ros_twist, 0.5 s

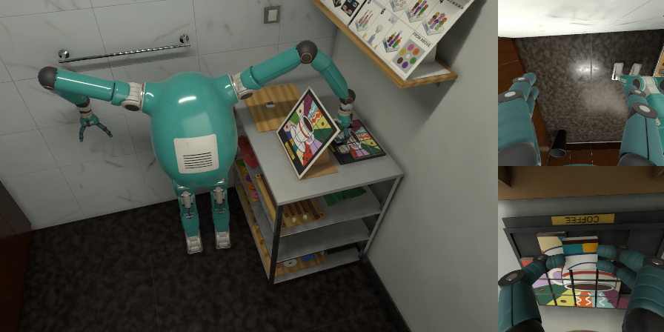R -108 -703 907, -7 -1 -100, 99 11 -7, 41, tips 0 -30 130, 12 28 131, -12 28 131. L 223 520 812, 0 0 -100, 0 -100 0, 126, tips 0 75 145, 12 -74 147, -12 -74 147. Base. Camera -1354 -6 2109, 68 -13 -72, -18 -98 1

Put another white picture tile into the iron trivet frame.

right_twist: {linear: {x: 0.000, y: 0.003, z: -0.031}, angular: {x: 0.03, y: -0.03, z: -0.03}}
right_gripper: {position: 0.026}
right_thumb: {thumb_x: 0.000, thumb_y: 0.000, thumb_z: 0.000}
right_index: {index_x: 0.000, index_y: 0.000, index_z: 0.000}
right_middle: {middle_x: 0.000, middle_y: 0.000, middle_z: 0.000}
left_twist: {linear: {x: 0.000, y: 0.000, z: 0.000}, angular: {x: 0.00, y: 0.00, z: 0.00}}
left_gripper: {position: 0.126}
left_thumb: {thumb_x: 0.000, thumb_y: 0.000, thumb_z: 0.000}
left_index: {index_x: 0.000, index_y: 0.000, index_z: 0.000}
left_middle: {middle_x: 0.000, middle_y: 0.000, middle_z: 0.000}
cmd_vel: {linear: {x: 0.000, y: 0.000}, angular: {z: 0.000}}
